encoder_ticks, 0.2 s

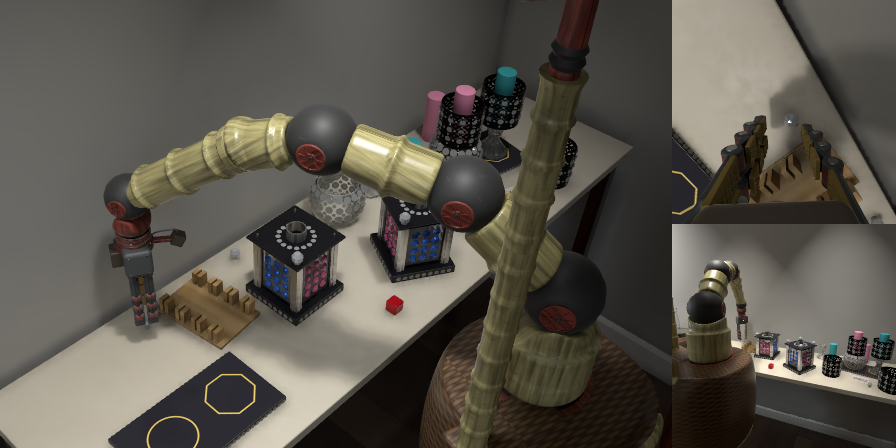R joints -40 51 19 57 0 53 -36, 612 488 834, 0 -1 -100, 97 -23 0, 42. Torso joints 222. Base. Camera -546 820 2056, 63 -42 -65, -52 -85 5
1592,2627,2264,2698,2043,2651,1638,42,222,0,0,2048

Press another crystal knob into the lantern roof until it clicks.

1594,2634,2266,2695,2047,2644,1626,42,222,0,0,2048
